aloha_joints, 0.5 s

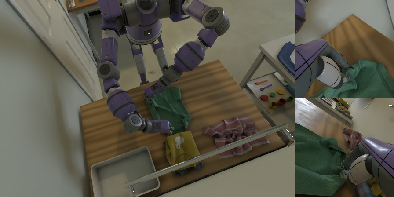R joints 105 22 -79 39 129 -61 -80, 668 -77 32, 6 27 -96, 21 94 27, 0, tips 17 49 121, 22 59 126, 4 54 124, -13 50 122. L joints 137 14 -129 99 -45 12 139, 462 -108 45, 1 -13 -99, -6 99 -13, 0, tips 17 -45 122, 24 -58 126, 5 -55 124, -13 -52 122. Torso joints 330. Base. Camera 943 -155 872, -50 3 -86, 25 96 -11
[2.393, 0.236, -2.247, 1.721, -0.785, 0.203, 2.431, 0.00, 0.017, -0.045, 0.122, 0.024, -0.058, 0.126, 0.005, -0.055, 0.124, -0.013, -0.052, 0.122, 1.838, 0.382, -1.377, 0.672, 2.260, -1.067, -1.403, 0.00, 0.017, 0.049, 0.121, 0.022, 0.059, 0.126, 0.004, 0.054, 0.124, -0.013, 0.050, 0.122, 0.330, 0.000, 0.000, 0.000]

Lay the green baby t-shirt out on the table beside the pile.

[2.271, 0.337, -2.147, 1.696, -0.810, 0.306, 2.278, 0.00, 0.019, -0.069, 0.109, 0.020, -0.038, 0.117, 0.005, -0.048, 0.120, -0.013, -0.051, 0.122, 1.838, 0.381, -1.377, 0.672, 2.260, -1.068, -1.404, 0.00, 0.019, 0.069, 0.109, 0.020, 0.037, 0.117, 0.004, 0.046, 0.120, -0.013, 0.050, 0.122, 0.330, 0.000, 0.000, 0.000]
